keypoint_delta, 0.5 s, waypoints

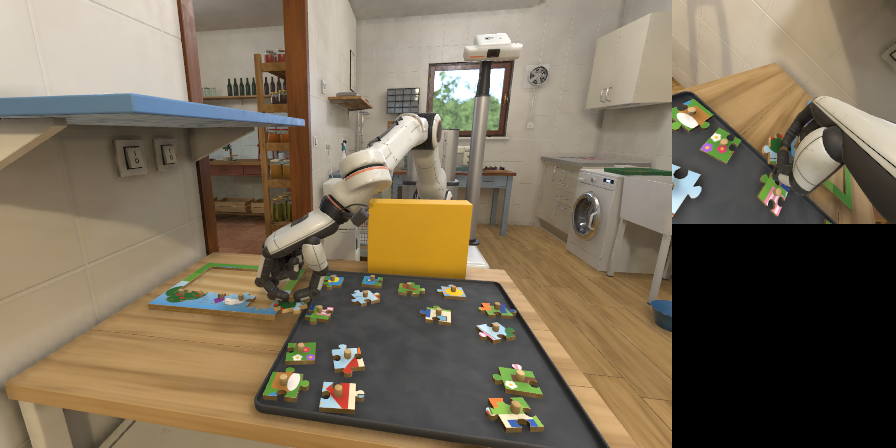R -93 321 600, -5 100 1, -100 -5 -1, 0, tips 25 51 154, 26 79 157, 9 63 89, -14 60 80, -31 59 73. Base. Camera 377, 0 26 97, 100 1 0

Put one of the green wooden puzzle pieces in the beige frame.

R318496555499500504500499476t501506497i501493497m500500500r500500500l501500501 B500500500
